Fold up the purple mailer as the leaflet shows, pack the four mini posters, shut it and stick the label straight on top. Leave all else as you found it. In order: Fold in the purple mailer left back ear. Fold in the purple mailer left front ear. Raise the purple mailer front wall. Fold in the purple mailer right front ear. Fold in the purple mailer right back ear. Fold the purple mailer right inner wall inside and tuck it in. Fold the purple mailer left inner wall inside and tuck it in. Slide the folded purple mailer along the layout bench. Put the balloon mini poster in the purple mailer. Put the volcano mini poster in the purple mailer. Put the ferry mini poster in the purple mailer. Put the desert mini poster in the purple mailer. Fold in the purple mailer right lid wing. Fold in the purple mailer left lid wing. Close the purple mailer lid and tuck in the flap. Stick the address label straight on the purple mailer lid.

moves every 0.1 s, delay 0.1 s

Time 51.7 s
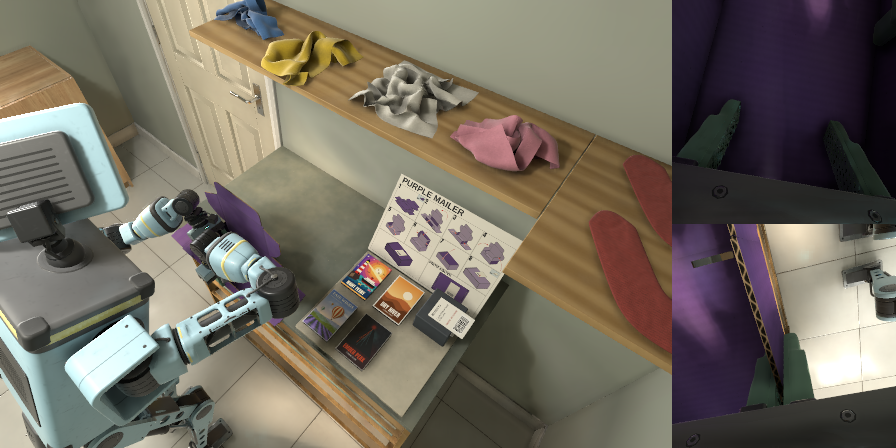C552 R409790415500600500435501424002e466718367 L403792445544582464435502424072e311779448

hold
hold
R500500501
hold
hold
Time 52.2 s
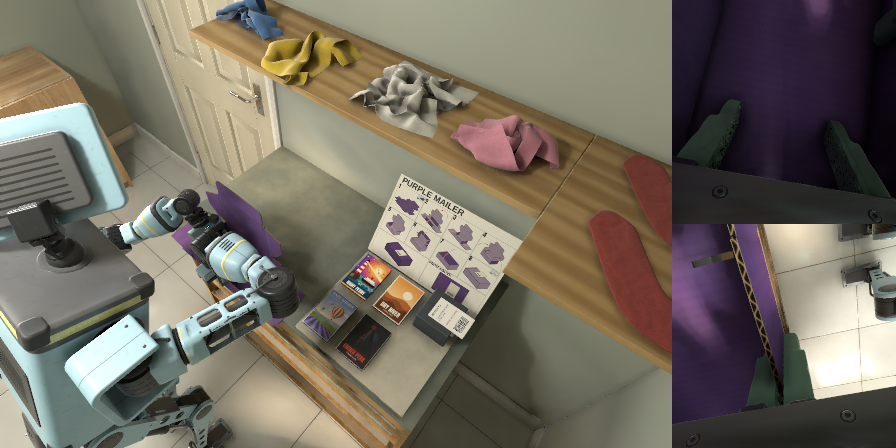C552 R409790415500600500435500424002e466718367 L403792445544582463435500424072e311779448

hold
R500500501500500500527
hold
hold
hold
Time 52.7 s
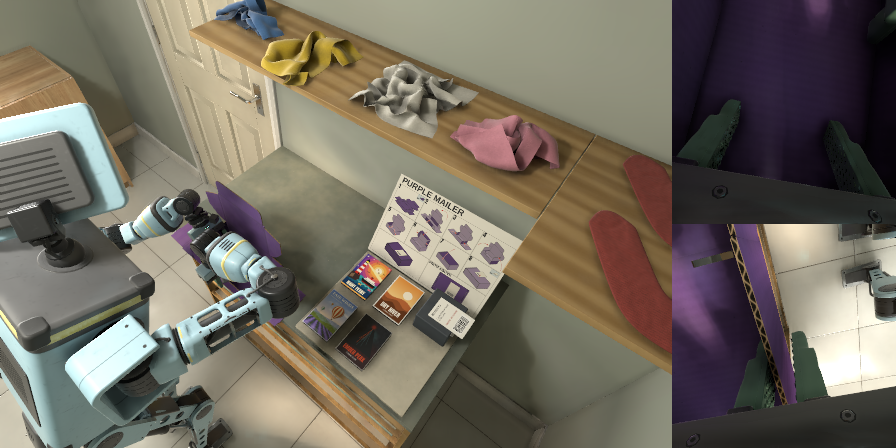C552 R409790415500600500435500424022e466718367 L403792445544582463435500424072e311779448

hold
hold
R501499501
R501494500
R500486500
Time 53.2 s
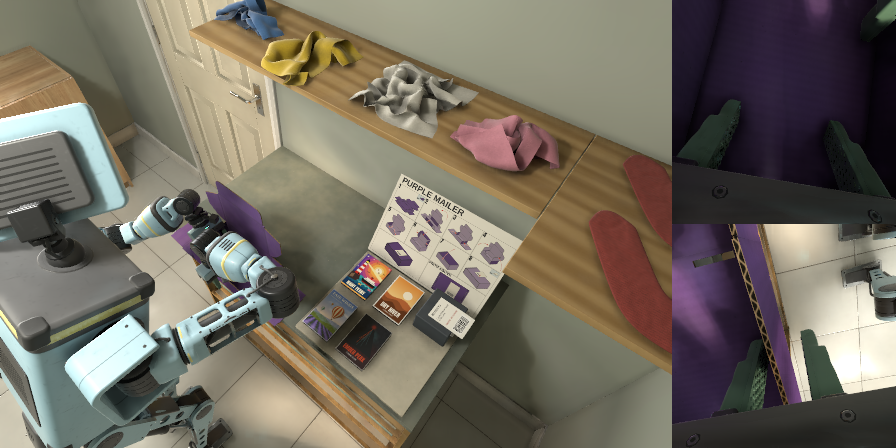C552 R409790415500600500435500424029e466718367 L403792445544582463435500424072e311779448

R500476501
R501472500499502501497
R502479500499506504500
R502485499500511508494
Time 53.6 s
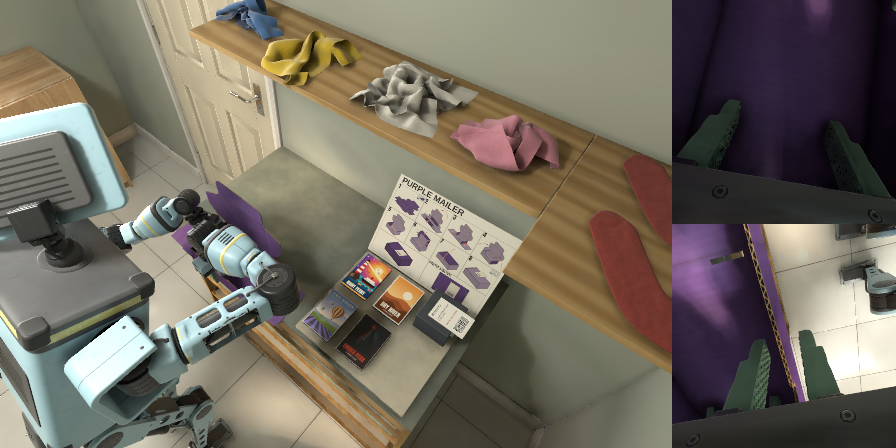C552 R409779415499600500433499426026e467713366 L403792445544582463435500424072e311779448

R503482497500518512500
R505479493500523516493e517499468
R508484487500525518500
R510491480500527519494
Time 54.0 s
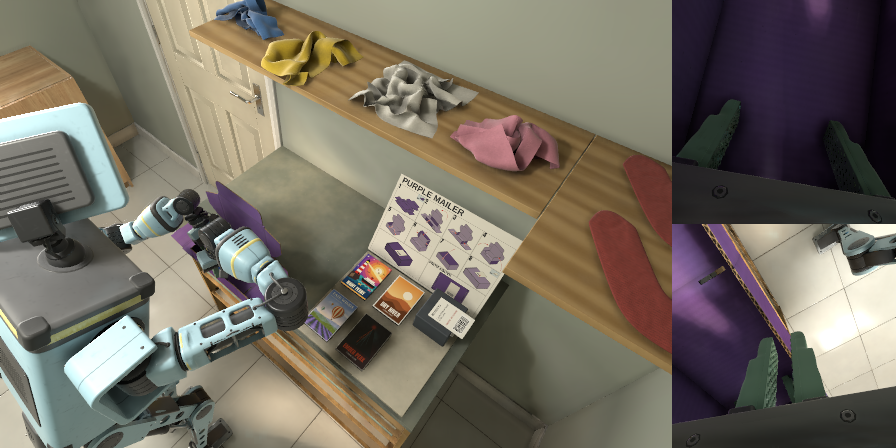C552 R411771412479598504416484448013e473712356 L403792445544582463435500424072e311779448

R511498475499527519500
R513502474499527518495
R513506475500526518500
R514509476500526519500
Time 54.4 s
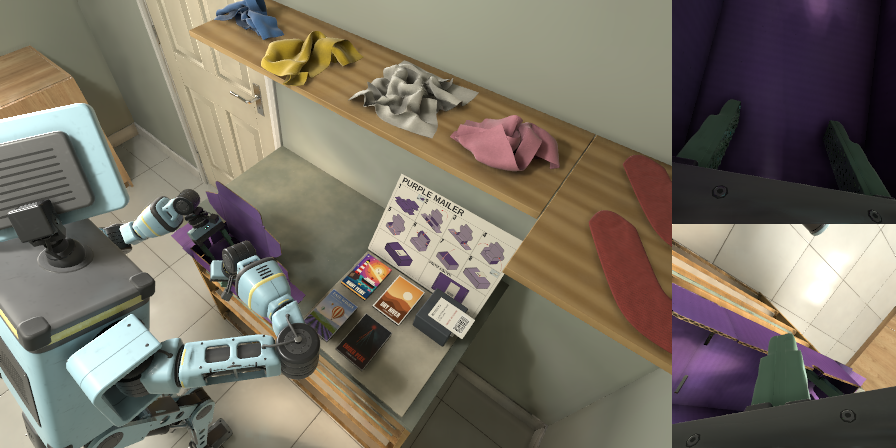C552 R416770401457589517410459485000e480718330 L403792445544582463435500424072e311779448

R516514479500527519500e495508436
R517517482500527518500
R518519483500527518500
R519518486500525517500
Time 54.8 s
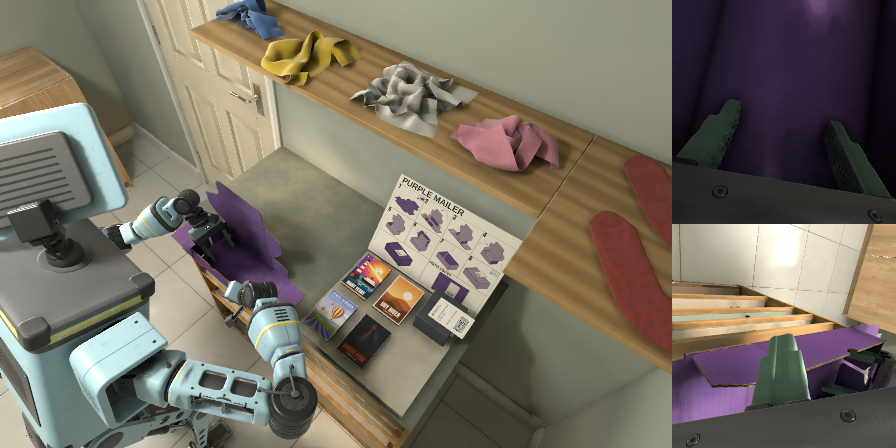C552 R424777392445574538426435520000e479722302 L403792445544582463435500424072e311779448

R519516494500518513500
R520513504500512509500
R521507515500506504500
R519502524
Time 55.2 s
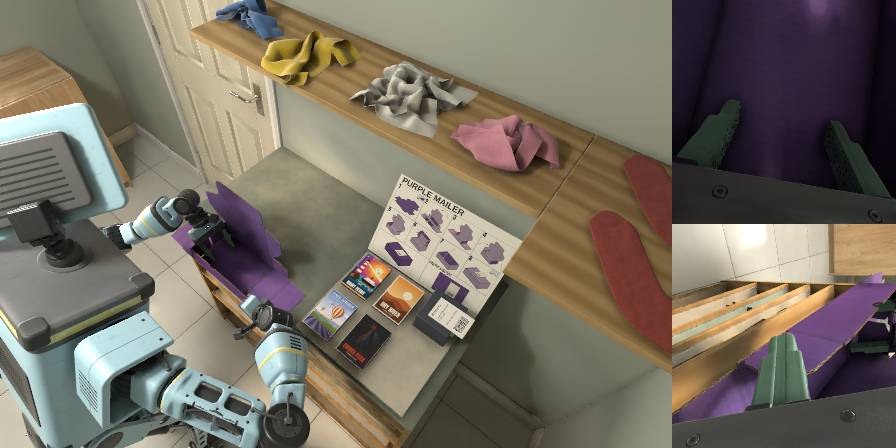C552 R432783390444564552446424536000e474724289 L403792445544582463435500424072e311779448

R513501529
R506500532e508505530
R497500532
R489499530
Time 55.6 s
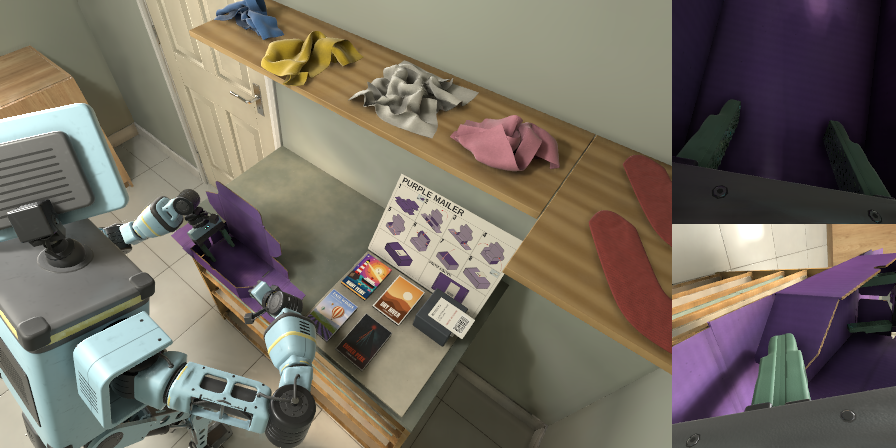C552 R437783403444564552446424536000e477726299 L403792445544582463435500424072e311779448

R481500525
R476500520
R472500512
R471500505
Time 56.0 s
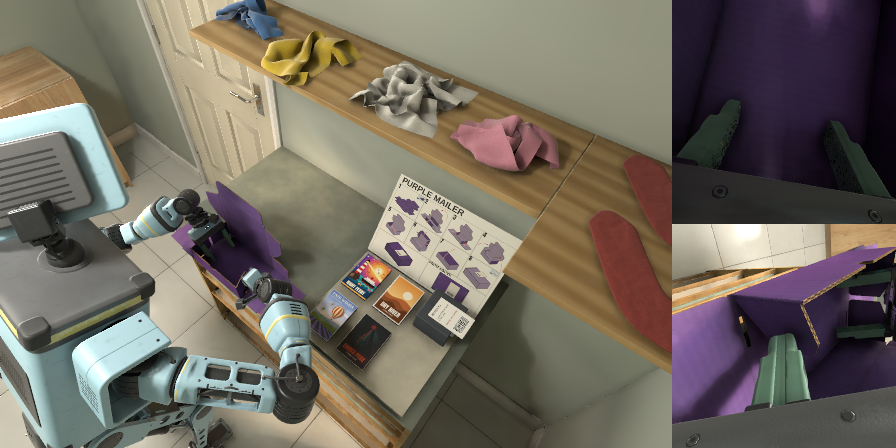C552 R428783413444564552446424536000e479729311 L403792445544582463435500424072e311779448

R474501501e501498511
R485501500
R503500500
R520500501501500500500
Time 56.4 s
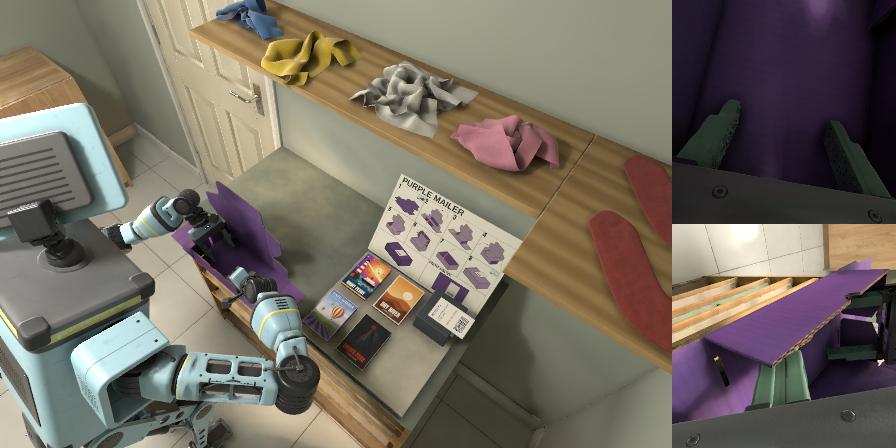C552 R419783413444564553446424536000e479728316 L403792445544582463435500424072e311779448

R536501501502501499500
R545501499502501499500
R549499494502501499500
R551499492502501498500
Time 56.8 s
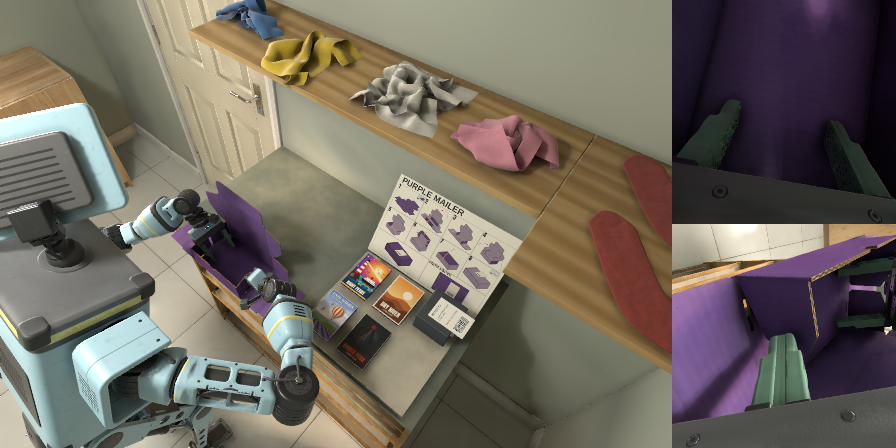C552 R436783412445563555446423534000e479729310 L403792445544582463435500424072e311779448

R552500496502502498500
R551500504502502499500e500499500
R550500512503501499500e501501510
R543501520503501498500
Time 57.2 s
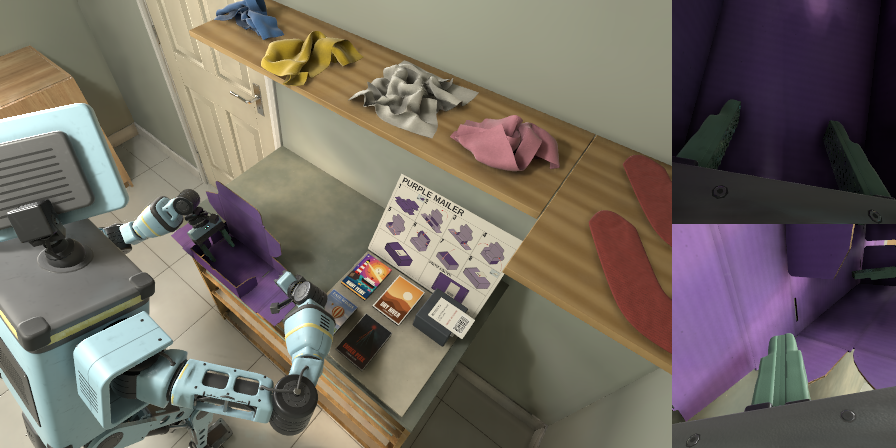C552 R459782412448562559445423533000e478728305 L403792445544582463435500424072e311779448

R527503531502501498500
R508503534501501499500
R489502524
R478502507500501499500
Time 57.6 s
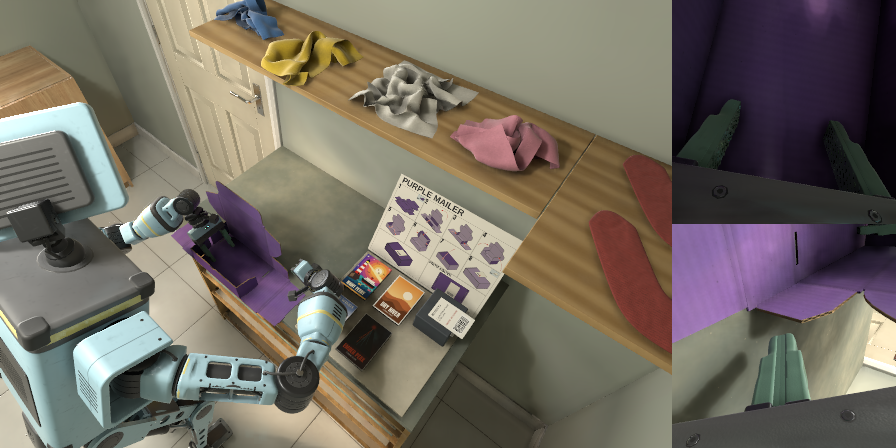C552 R467783424450561561444423531000e478731317 L403792445544582463435500424072e311779448

R475501491
R477500483501503499500e501492477
R474499485503505498500e500490476
R472499492504507498500
